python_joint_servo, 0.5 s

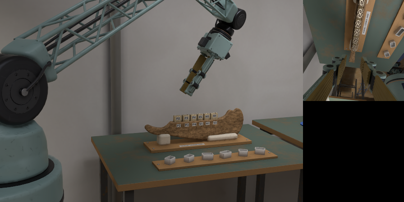R joints -35 61 50 -162 -97 33, 697 603 244, -55 -1 -84, 1 -100 1, 40. Torso joints 147. Base. Camera 88 -853 516, 29 93 -20, 96 -30 1
arm.servo_j([-0.618, 1.062, 0.872, -2.825, -1.694, 0.574])
arm.gripper.move(0.040)
torso.move(0.147)
base.move(0.000, 0.000, 0.000)

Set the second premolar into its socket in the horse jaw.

finish()
